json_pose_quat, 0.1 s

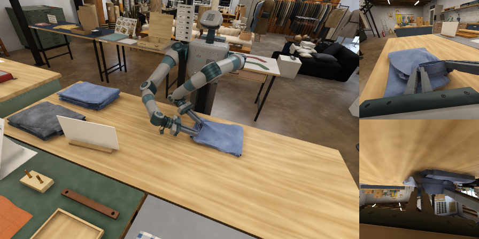R 647 89 890, -29 88 -36, -96 -27 12, 10. L 525 92 890, 31 88 -37, 95 -29 10, 11. Base. Camera 1477 195 1617, -77 -20 -61, -31 95 8
{"right": {"position": [0.647, 0.089, 0.890], "rotation": [0.300, -0.637, 0.525, 0.478], "gripper": 0.010}, "left": {"position": [0.525, 0.092, 0.890], "rotation": [0.300, -0.646, -0.515, -0.476], "gripper": 0.011}, "base": [0.000, 0.000, 0.000]}

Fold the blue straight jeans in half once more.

{"right": {"position": [0.647, 0.076, 0.881], "rotation": [0.304, -0.636, 0.522, 0.481], "gripper": 0.008}, "left": {"position": [0.523, 0.079, 0.882], "rotation": [0.303, -0.644, -0.513, -0.480], "gripper": 0.008}}
